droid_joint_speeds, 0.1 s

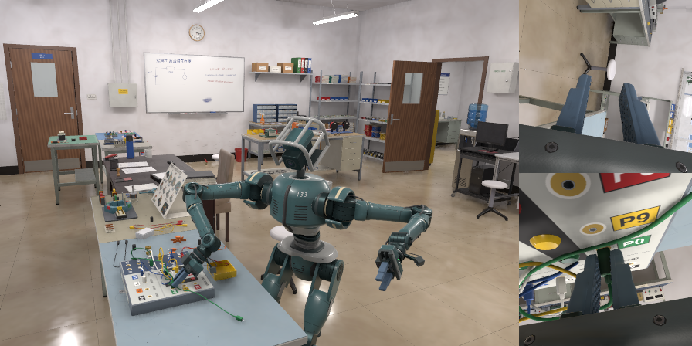R joints 94 36 -118 100 -139 75 -69, 580 -239 66, 63 -36 -69, 50 87 0, 12. L joints 95 122 -97 126 -106 20 -92, 397 502 234, 94 1 -35, 34 -25 90, 30. Torso joints 353. Base. Camera 1543 797 846, -81 -54 -23, -56 83 2

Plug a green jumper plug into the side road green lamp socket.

[0.13, -0.03, -0.18, 0.00, 0.08, -0.09, 0.07, 1.00, -0.01, -0.02, 0.12, -0.01, 0.10, 0.09, -0.03, 0.73, -0.034, 0.000, 0.000, 0.00]
